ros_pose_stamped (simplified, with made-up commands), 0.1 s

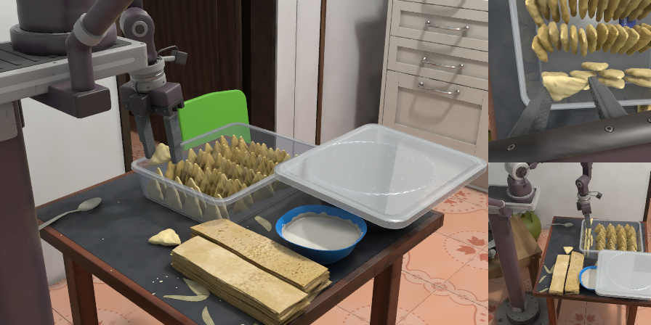R 398 192 105, 13 -3 -99, 22 -97 6, 54. Camera -288 -702 585, 65 64 -41, 70 -72 -1
pose: {position: {x: 0.3982, y: 0.1918, z: 0.1053}, orientation: {x: 0.991, y: 0.114, z: 0.062, w: 0.021}}
gripper: {position: 0.0538}

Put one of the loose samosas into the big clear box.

pose: {position: {x: 0.4193, y: 0.1980, z: 0.1072}, orientation: {x: 0.991, y: 0.081, z: 0.106, w: -0.001}}
gripper: {position: 0.0534}
